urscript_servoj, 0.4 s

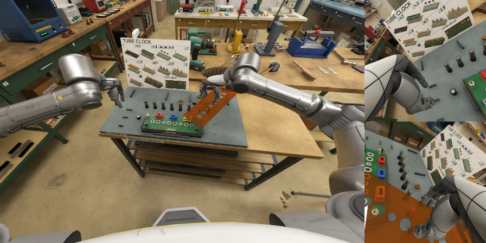R joints 50 59 -45 120 64 -64 25, 631 -173 127, 1 5 -100, 74 67 4, 45, tips 13 19 134, 24 80 136, 7 81 135, -11 81 131. L joints 51 66 -48 132 48 -86 72, 599 240 160, 0 0 -100, -100 1 0, 13, tips 15 -30 134, 16 -72 136, 7 -47 80, -11 -43 71. Torso joints 720. Base. Head -4 50. Camera 133 -5 554, 64 -5 -77, -7 -100 0
servoj([0.8676, 1.0301, -0.7871, 2.0928, 1.1190, -1.1157, 0.4373]) # right
rq_move(145) # right
set_thumb([0.013, 0.019, 0.134]) # right
set_index([0.024, 0.080, 0.136]) # right
set_middle([0.007, 0.081, 0.135]) # right
set_ring([-0.011, 0.081, 0.131]) # right
servoj([0.8927, 1.1455, -0.8353, 2.3039, 0.8375, -1.4995, 1.2481]) # left
rq_move(223) # left
set_thumb([0.015, -0.030, 0.134]) # left
set_index([0.016, -0.072, 0.136]) # left
set_middle([0.007, -0.047, 0.080]) # left
set_ring([-0.011, -0.043, 0.071]) # left
set_torso([0.720])
set_base([0.000, 0.000, 0.0000])
set_head([-0.0708, 0.8685])

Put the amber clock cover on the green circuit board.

servoj([0.9017, 0.8831, -0.8496, 2.1993, 0.8064, -1.3619, 0.9296]) # right
rq_move(180) # right
set_thumb([0.014, 0.034, 0.131]) # right
set_index([0.024, 0.072, 0.134]) # right
set_middle([0.007, 0.076, 0.134]) # right
set_ring([-0.011, 0.078, 0.131]) # right
set_index([0.016, -0.071, 0.136]) # left
set_middle([0.006, -0.047, 0.079]) # left
set_base([0.000, 0.000, 0.0002])
